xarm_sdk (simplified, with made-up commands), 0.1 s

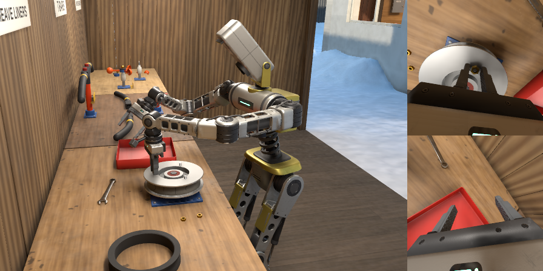R 541 -328 170, 71 5 -71, 59 -60 54, 88. L 548 28 110, 0 -1 -100, -9 -100 1, 25. Base. Camera 1026 1362 753, -44 -84 -33, -89 46 0
right.set_servo_cartesian([541.2, -327.6, 170.5, 142.5, -27.1, 63.5])
right.set_gripper_position(680)
left.set_servo_cartesian([548.4, 28.3, 110.1, 179.5, 0.2, -5.0])
left.set_gripper_position(194)
base.move(0.0, 0.0, 0.0)

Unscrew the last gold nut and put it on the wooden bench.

right.set_servo_cartesian([541.2, -327.7, 170.4, 142.5, -27.2, 63.5])
left.set_servo_cartesian([548.3, 28.0, 110.0, 179.5, 0.2, -5.3])
base.move(-0.1, 0.0, 0.0)
